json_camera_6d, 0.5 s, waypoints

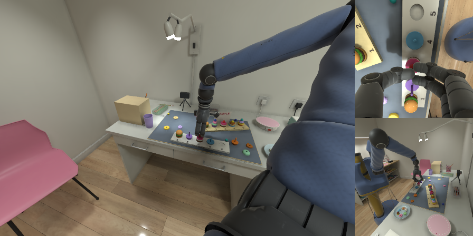R 142 95 726, 0 85 52, -31 49 -81, 0, tips 0 -10 159, 15 7 160, -15 7 160. Base. Head -37 31. Camera 534, 0 -86 -52
{"arm": {"position": [0.142, 0.095, 0.726], "rotation": [0.951, 0.163, -0.264, -0.310, 0.493, -0.813], "gripper": 0.000, "thumb": [0.000, -0.010, 0.159], "index": [0.015, 0.007, 0.160], "middle": [-0.015, 0.007, 0.160]}, "base": [0.000, 0.000, 0.000], "head": [-0.650, 0.540]}

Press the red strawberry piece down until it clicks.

{"arm": {"position": [0.141, 0.115, 0.734], "rotation": [0.950, 0.163, -0.267, -0.313, 0.488, -0.815], "gripper": 0.000, "thumb": [0.000, -0.006, 0.156], "index": [0.015, 0.003, 0.158], "middle": [-0.015, 0.003, 0.158]}, "base": [0.000, 0.000, 0.000], "head": [-0.647, 0.542]}
